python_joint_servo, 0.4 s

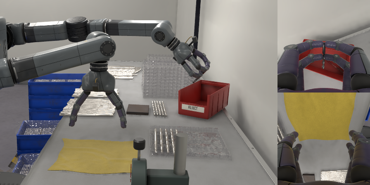R joints 66 70 -54 94 -97 104 21, 585 -377 90, 0 0 -100, -100 0 0, 151, tips 22 -87 176, 22 87 176, -22 87 176, -22 -87 176. L joints 98 5 -104 23 -89 42 -91, 1023 61 187, 78 -7 -62, -28 -92 -26, 2, tips 22 11 155, 22 -10 156, -22 -11 156, -22 11 156. Torso joints 392. Camera 710 -1650 521, 1 97 -25, 100 0 3
right.servo_j([1.150, 1.219, -0.943, 1.637, -1.700, 1.808, 0.360])
right.gripper.move(0.151)
right.move_thumb(0.022, -0.087, 0.176)
right.move_index(0.022, 0.087, 0.176)
right.move_middle(-0.022, 0.087, 0.176)
right.move_ring(-0.022, -0.087, 0.176)
left.servo_j([1.708, 0.091, -1.813, 0.397, -1.555, 0.731, -1.587])
left.gripper.move(0.002)
left.move_thumb(0.022, 0.011, 0.155)
left.move_index(0.022, -0.010, 0.156)
left.move_middle(-0.022, -0.011, 0.156)
left.move_ring(-0.022, 0.011, 0.156)
torso.move(0.392)

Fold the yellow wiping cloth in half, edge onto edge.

right.servo_j([1.136, 1.220, -0.947, 1.636, -1.702, 1.789, 0.359])
left.servo_j([1.692, 0.074, -1.815, 0.370, -1.558, 0.722, -1.586])
left.gripper.move(0.000)
left.move_thumb(0.022, 0.009, 0.154)
left.move_index(0.022, -0.004, 0.152)
left.move_middle(-0.022, -0.003, 0.152)
left.move_ring(-0.022, 0.002, 0.151)
